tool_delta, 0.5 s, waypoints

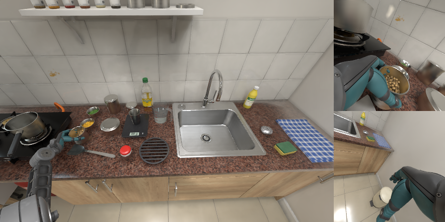R 513 500 -283, 0 100 0, 73 0 68, 96, tips 15 -12 123, 21 106 124, 4 106 125, -13 107 122. L -555 664 514, 54 51 67, 77 1 -63, 80, tips 17 3 125, 20 -91 126, 3 -92 125, -13 -91 121. Base. Head 47 42. Camera 1538, 0 67 74, 100 0 0

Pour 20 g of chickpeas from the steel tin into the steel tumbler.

R500500500 L493499505500500500485t500463500i500521499m500516498r500505500 B500500500
